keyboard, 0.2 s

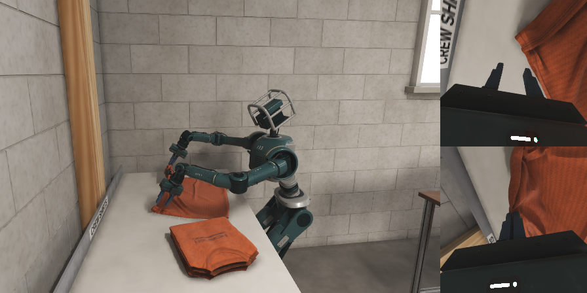R -314 570 1924, -53 85 -5, 83 53 16, 3. L -292 648 1488, -51 86 0, 78 47 42, 43. Base. Camera 1527, 0 23 97, 100 0 0

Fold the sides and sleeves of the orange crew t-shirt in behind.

R> d2 r5 w3 q1 x2 L> d3 r2 w1 k4 e6 j1
